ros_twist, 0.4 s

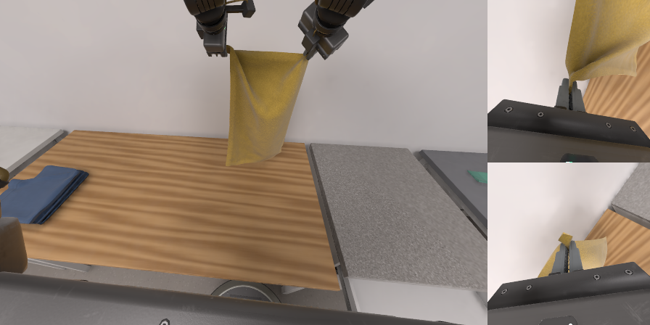R 709 -137 686, 74 -1 -67, -49 -68 -54, 4. L 713 121 686, 74 -2 -67, -67 1 -74, 3. Base. Head 5 48. Camera 129 7 828, 67 6 -74, 9 -100 0

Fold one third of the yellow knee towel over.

right_twist: {linear: {x: 0.000, y: 0.000, z: 0.000}, angular: {x: 0.00, y: 0.00, z: 0.00}}
right_gripper: {position: 0.002}
left_twist: {linear: {x: 0.000, y: 0.000, z: 0.000}, angular: {x: 0.00, y: 0.00, z: 0.00}}
left_gripper: {position: 0.000}
cmd_vel: {linear: {x: 0.000, y: 0.000}, angular: {z: 0.000}}
head: {pan: 0.00, tilt: 0.00}
